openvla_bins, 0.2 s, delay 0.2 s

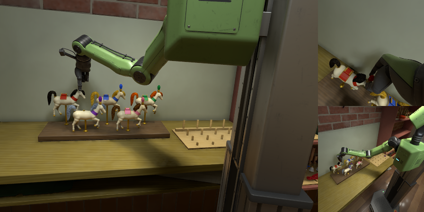R -373 -89 1067, -10 97 24, -27 -25 93, 12, tips 15 28 124, 15 65 125, 7 45 68, -10 41 62. Base. Camera 412, 7 -97 -25

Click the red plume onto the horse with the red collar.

130 114 123 129 128 127 27 128 128 128 128 128 128 127 128 129 128 128 128 128 128 128
